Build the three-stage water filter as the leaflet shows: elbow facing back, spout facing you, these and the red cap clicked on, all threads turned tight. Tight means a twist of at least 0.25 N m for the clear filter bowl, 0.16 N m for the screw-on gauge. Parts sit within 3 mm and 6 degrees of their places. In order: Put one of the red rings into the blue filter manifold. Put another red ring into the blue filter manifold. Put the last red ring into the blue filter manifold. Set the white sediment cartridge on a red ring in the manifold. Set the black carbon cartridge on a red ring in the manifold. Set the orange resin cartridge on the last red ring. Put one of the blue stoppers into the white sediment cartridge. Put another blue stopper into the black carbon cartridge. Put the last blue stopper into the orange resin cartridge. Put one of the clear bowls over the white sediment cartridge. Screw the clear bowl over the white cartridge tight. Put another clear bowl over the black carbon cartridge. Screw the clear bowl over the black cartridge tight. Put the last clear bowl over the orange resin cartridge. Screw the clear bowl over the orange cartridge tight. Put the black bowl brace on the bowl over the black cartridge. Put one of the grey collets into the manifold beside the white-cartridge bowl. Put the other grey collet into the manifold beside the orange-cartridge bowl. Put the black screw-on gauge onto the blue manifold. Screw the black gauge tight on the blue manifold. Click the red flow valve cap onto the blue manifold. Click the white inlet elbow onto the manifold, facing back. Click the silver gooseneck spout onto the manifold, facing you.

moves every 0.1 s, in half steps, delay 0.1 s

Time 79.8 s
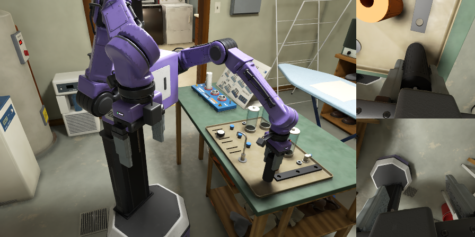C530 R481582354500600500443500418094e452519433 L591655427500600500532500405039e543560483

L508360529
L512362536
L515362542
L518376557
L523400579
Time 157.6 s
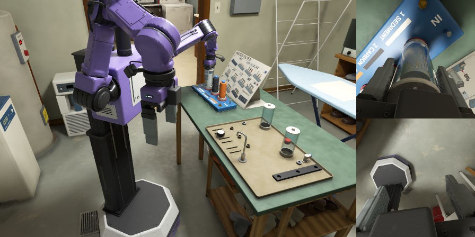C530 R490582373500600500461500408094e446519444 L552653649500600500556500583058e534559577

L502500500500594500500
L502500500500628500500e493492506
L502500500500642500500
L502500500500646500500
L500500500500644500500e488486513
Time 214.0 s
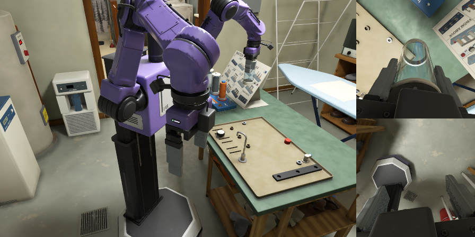C530 R506582348500600500448500415094e473519425 L597611571501600500556500583057e546524513

L420466607502428502500
L420468605502428502500
L419476599502428502500
L419490593502432502500
L431504578502440502500
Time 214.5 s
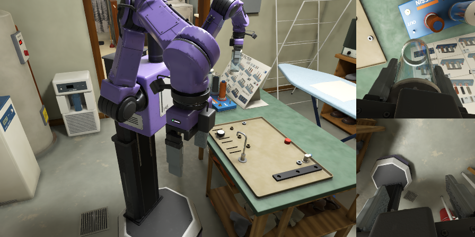C530 R506582348500600500448500415094e473519425 L579604595500600500503500600057e548524523

L445518561502454502500
L465520538502470500500
L482514520500484500500
hold
hold
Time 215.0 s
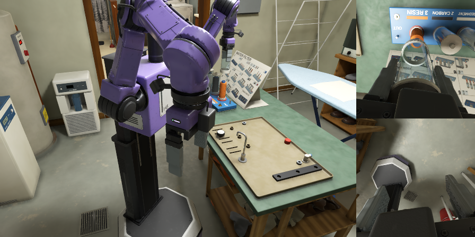C530 R506582348500600500448500415094e473519425 L570607605500600500476500597057e550525528

hold
L500508500
L500520500
L498546500
L498572500
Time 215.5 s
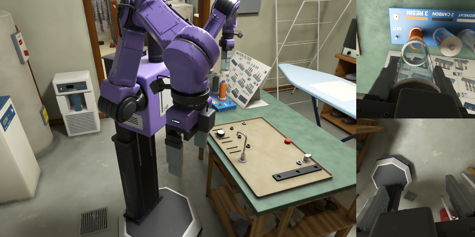C530 R506582348500600500448500415094e473519425 L570611605500600500476500597057e551525529

L498594500
L500604500
L500608500502500500500
L500608498
L500606498
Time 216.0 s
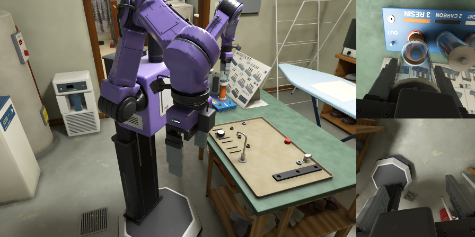C530 R506582348500600500448500415094e473519425 L570630605500600500476500597057e556529535

L498600498
L500582500
L500560500
L500534500
hold
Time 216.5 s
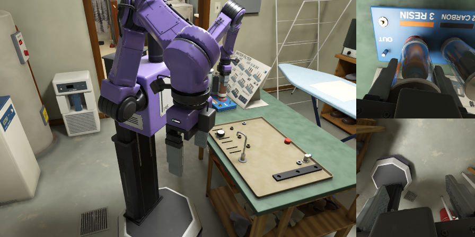C530 R507582348500600500448500415094e473519425 L570648605500600500476500597057e561535545

hold
hold
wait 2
L500502500
L502504500
L502508500
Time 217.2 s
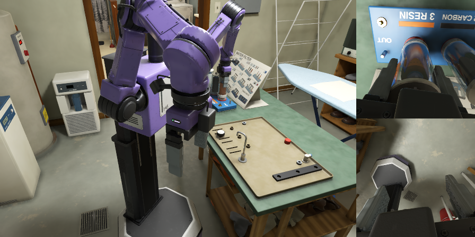C530 R506582348500600500448500415094e473519425 L570649605500600500476500597057e561535545

L502512500
L500512500
L500512500
L498508500
hold
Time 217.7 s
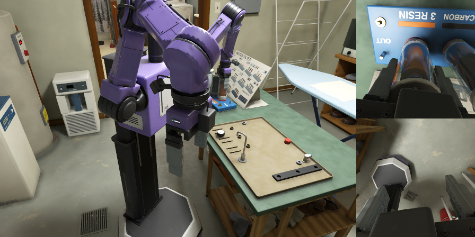C530 R506582348500600500448500415094e473519425 L570651605500600500476500597057e562536547

L500502500
hold
hold
L500502500500548500500
L500502500500596500500
L500502500500632500500e479488519
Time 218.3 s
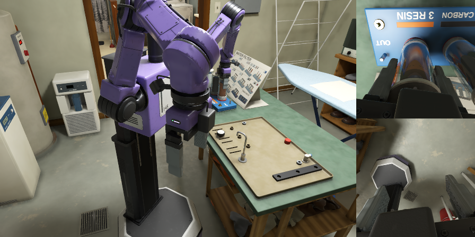C530 R506582348500600500448500415094e473519425 L570651605500600500498500600057e560535549

L500502500500646500500e490494510
L500502500500648500500e497498505
L500502500500650500500e498500502
L500502500500650500500e498500502
L500502500500650500500e500500502
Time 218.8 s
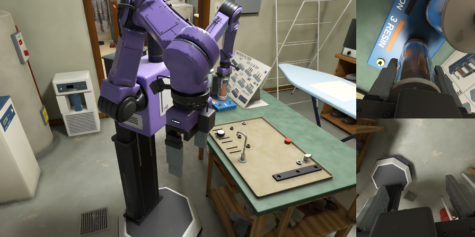C530 R506582348500600500448500415094e473519425 L570652605501600500586500551057e558535550

L500502500500650500500e500502502
L500502500500650500500e502502500
L500502500500650500500e502502500
L500502500500650498500e504502499
L500502500500650498500e498500502
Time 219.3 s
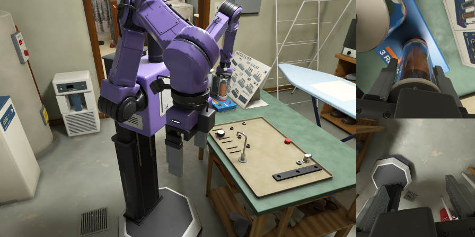C530 R506582348500600500448500415094e473519425 L570652605500600500590499457057e558535550

L500502500500650498500e497500505
L500502500500650498500e495498505
L500502500500650498500e499500504
L500502500500650498500e500502502
L500502500500650498500e497500505
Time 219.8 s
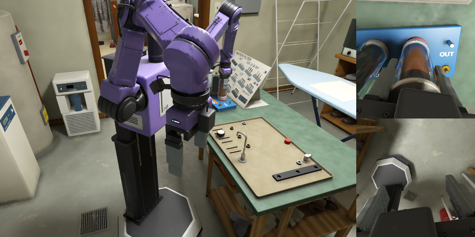C530 R506582348500600500448500415094e473519425 L570652605500600499494499400057e559535550

L500502500500650498500e495498505
L500502500500650498500e495498507
L500502500500650500500
L500502500500650500500
L500502500500650500500e458484533
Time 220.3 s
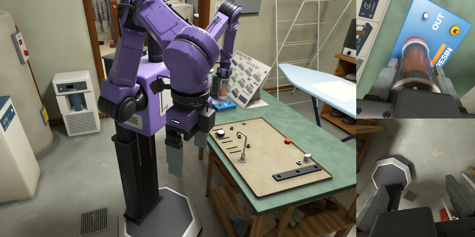C530 R506582348500600500448500415094e473519425 L570652605500600500409500459057e556534552

L500502500500642500500
L500502500500602500500
L500502500500556500500
hold
hold
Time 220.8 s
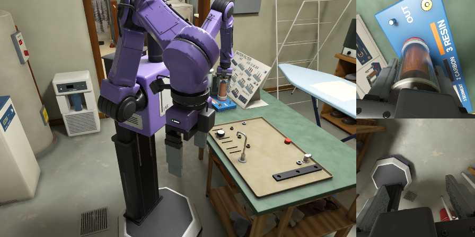C530 R506582348500600500448500415094e473519425 L570652605500600500403500524057e550532557

hold
hold
L500500500500500500500
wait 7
L500500500500496500511
L500502500498486500500
L500502500498446500500
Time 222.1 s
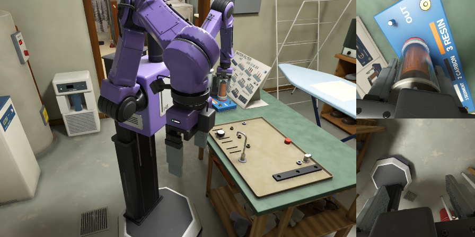C530 R506582348500600500448500415094e473519425 L570652605500600500403500524068e550532557

L500502500500402500500
L500500500500370500500e553520460
L500500498500356500500e562526452
L500500500500352500500
L500500500500350500500
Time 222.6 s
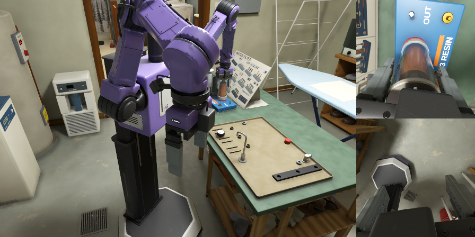C530 R506582348500600500448500415094e473519425 L570652605500600499408500460068e557534551

L500500502500350500500e540526467
L500500500500350500500
L500500500500350500500
L500500500500350500500
L500500500500350500500
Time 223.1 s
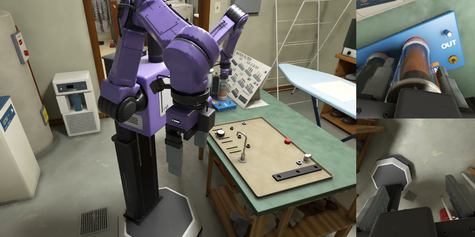C530 R506582348500600500448500415094e473519425 L570652605500600500493500400068e566540545

L500500500500350500500
L500500500500350500500
L500500500498350500500e521520483
L500500500498350500500
L500500500500350500500
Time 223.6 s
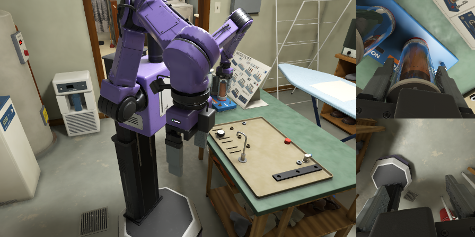C530 R506582348500600500448500415094e473519425 L570652605500600500585500447068e570543541

L500500500500350500500e518518486
L500500500500350500500
L498500500500350500500e516518488
L500500500500350500500
L500500500500350500500
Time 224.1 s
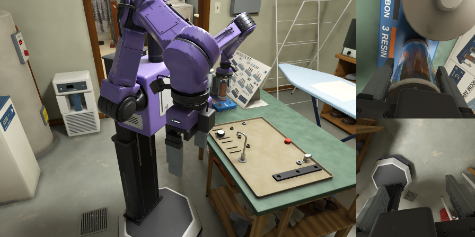C530 R506582348500600500448500415094e473519425 L570652605500600500580500559068e574548538

L500498500500358500500e509512492
L500498500500398500500
L500498500500444500500
hold
L500500500
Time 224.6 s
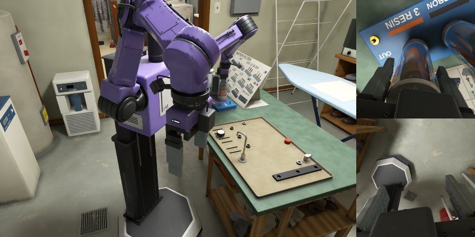C530 R506582348500600500448500415094e473519425 L570652605500600500516500599068e575549537

hold
hold
L500500500500502500487
L500500500500512500500
L500500500500550500500
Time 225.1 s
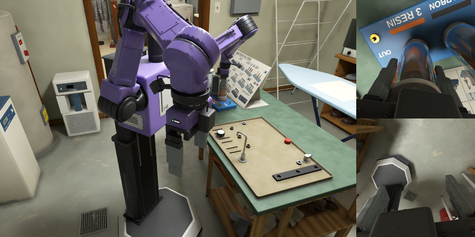C530 R506582348500600500448500415094e473519425 L570652605500600499517501599058e575549537

L500500500500594500500e496494503
L500500500500626500497
L500500500500640498500e491490508
L500500500500644498500
L500500500500646500500
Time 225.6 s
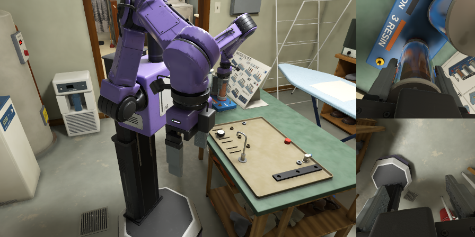C530 R506582348500600500448500415094e473519425 L570652605500600499578500563058e574548538

L498500500500646500500e488486511
L500500500500646500500
L500500500500646500500e486484513
L500500500500646500500
L500500500500646500500e483482516
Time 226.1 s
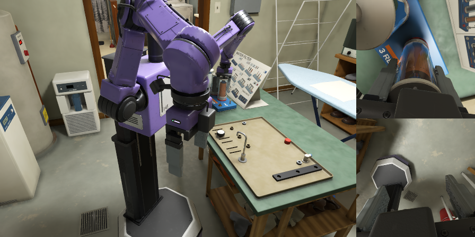C530 R506582348500600500448500415094e473519425 L570653605500600500589500454058e571544541

L500500500500646500500
L500500500500646500500e477482519
L500500500500646500500
L500500500500646500500e472480522
L500500500500646500500
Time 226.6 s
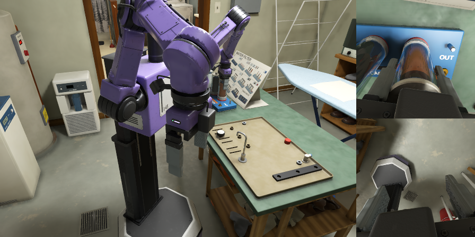C530 R506582348500600500448500415094e473519425 L570653605500600500514500401058e567541544

L500500500500646500500e469478527
L500500500498646500500
L500500500498646500500
L500500498498646500500e460480533
L500500500500644500500
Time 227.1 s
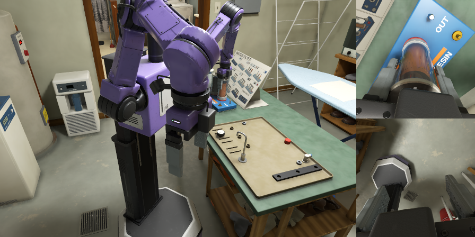C530 R506582348500600500448500415094e473519425 L570653605500600500421500439058e560536550

L500500500500636500500
L500500500500598500500e470490523
L500500500498554500500
hold
hold
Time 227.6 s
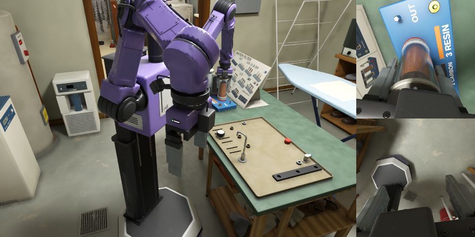C530 R506582348500600500448500415094e473519425 L570653605500600500400500509058e553533555

hold
L500500500500500500500
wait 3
L500500500500498500510
L500500500500488500500
L500500500500448500500
L500500500500402500500e532512477
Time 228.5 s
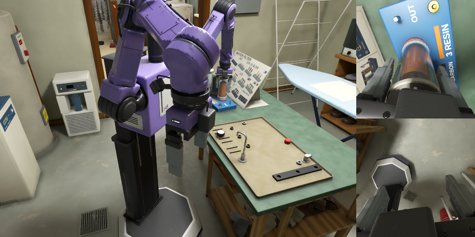C530 R506582348500600500448500415094e473519425 L570653605500600500400500508068e553533555

L500500498500370500500
L500500498500356500500e546522466
L500500500500352500500
L498500500500350500500
L500500500500350500500e539526471
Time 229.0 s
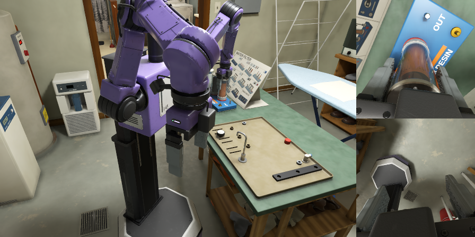C530 R506582348500600500448500415094e473519425 L570653605500600500429500430068e561536549

L500500500500350500500
L500500500500350500500e534526475
L500500500500350498500
L500500500500350498500e526524478
L500500500500350498500
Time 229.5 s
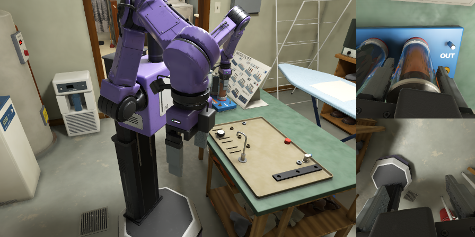C530 R506582348500600500448500415094e473519425 L570653605500600500529500404068e568541543

L500500500498350500500
L500500500498350500500e519522486
L500500500498350500500
L498500500500350500500
L500498500500350500500e516516487
